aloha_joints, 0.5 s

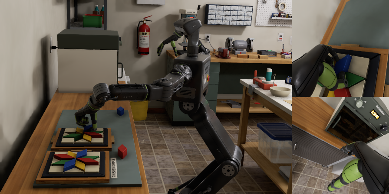R joints 148 91 -85 131 -65 104 -146, 249 -319 261, -1 0 -100, 97 26 -1, 96, tips 15 -12 123, 21 106 124, 4 106 125, -13 107 122, -28 104 102. L joints 124 94 -117 49 119 -79 -69, 330 703 45, 1 -1 -100, -93 38 -1, 18, tips 17 -24 106, 17 -69 107, 7 -45 62, -10 -43 56, -22 -42 51. Torso joints 417. Base. Camera -382 2106 615, 29 -92 -25, -95 -31 4
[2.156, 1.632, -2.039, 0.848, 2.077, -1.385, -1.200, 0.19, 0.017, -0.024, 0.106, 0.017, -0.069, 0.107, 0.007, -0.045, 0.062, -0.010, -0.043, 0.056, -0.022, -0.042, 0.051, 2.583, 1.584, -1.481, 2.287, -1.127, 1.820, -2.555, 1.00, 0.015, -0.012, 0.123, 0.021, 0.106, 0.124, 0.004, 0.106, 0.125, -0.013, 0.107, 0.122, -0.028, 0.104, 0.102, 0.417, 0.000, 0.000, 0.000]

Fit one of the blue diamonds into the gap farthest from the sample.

[2.143, 1.632, -2.054, 0.847, 2.099, -1.366, -1.212, 0.03, 0.017, -0.027, 0.105, 0.017, -0.067, 0.106, 0.007, -0.045, 0.062, -0.010, -0.044, 0.055, -0.021, -0.042, 0.051, 2.583, 1.584, -1.481, 2.287, -1.127, 1.820, -2.555, 1.00, 0.015, -0.012, 0.123, 0.021, 0.106, 0.124, 0.004, 0.106, 0.125, -0.013, 0.107, 0.122, -0.028, 0.104, 0.102, 0.417, 0.000, 0.000, 0.000]
